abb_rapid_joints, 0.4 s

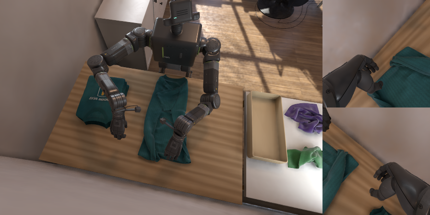R joints 99 37 -80 84 -113 78 -135, 629 -181 156, -7 0 -100, 100 4 -7, 34, tips 15 22 124, 21 71 125, 4 72 125, -13 72 122, -28 74 109. L joints 75 11 -38 69 34 -87 18, 675 92 125, -1 0 -100, -97 25 1, 36, tips 15 -21 124, 21 -72 125, 4 -72 125, -12 -73 122, -28 -75 109. Torso joints 212. Base. Camera 835 87 1070, -39 -9 -92, -21 98 -1
T_ROB_R: MoveAbsJ [99.1,36.6,-79.8,83.5,-112.8,77.8,-134.8], vmax, fine, tool0;
T_ROB_R: g_MoveTo 34.4;
T_ROB_R: Set_thumb [14.9,22.1,124.2];
T_ROB_R: Set_index [20.9,71.2,125.5];
T_ROB_R: Set_middle [4.0,71.9,125.1];
T_ROB_R: Set_ring [-12.6,71.6,121.7];
T_ROB_R: Set_little [-27.7,73.8,109.4];
T_ROB_L: MoveAbsJ [75.0,11.0,-37.7,69.5,34.4,-86.6,17.9], vmax, fine, tool0;
T_ROB_L: g_MoveTo 35.8;
T_ROB_L: Set_thumb [15.0,-21.0,124.0];
T_ROB_L: Set_index [21.0,-71.7,125.2];
T_ROB_L: Set_middle [4.3,-72.0,125.0];
T_ROB_L: Set_ring [-12.5,-73.2,121.7];
T_ROB_L: Set_little [-27.7,-74.8,108.7];
Set_torso [211.6];
Set_base [0.0,0.0,0.0];

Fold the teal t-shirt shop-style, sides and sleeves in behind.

T_ROB_R: MoveAbsJ [99.1,37.3,-79.7,83.5,-112.6,77.6,-135.6], vmax, fine, tool0;
T_ROB_R: g_MoveTo 34.9;
T_ROB_R: Set_thumb [14.9,21.4,124.3];
T_ROB_R: Set_index [21.4,71.7,125.4];
T_ROB_R: Set_middle [3.9,72.1,124.7];
T_ROB_R: Set_ring [-12.8,71.7,121.4];
T_ROB_R: Set_little [-28.0,73.5,109.6];
T_ROB_L: MoveAbsJ [76.0,3.3,-40.2,58.4,31.4,-77.8,16.8], vmax, fine, tool0;
T_ROB_L: g_MoveTo 35.6;
T_ROB_L: Set_thumb [15.2,-20.9,124.0];
T_ROB_L: Set_index [20.9,-71.9,125.3];
T_ROB_L: Set_middle [4.3,-71.9,125.0];
T_ROB_L: Set_ring [-12.5,-73.0,121.7];
T_ROB_L: Set_little [-27.7,-74.7,108.7];
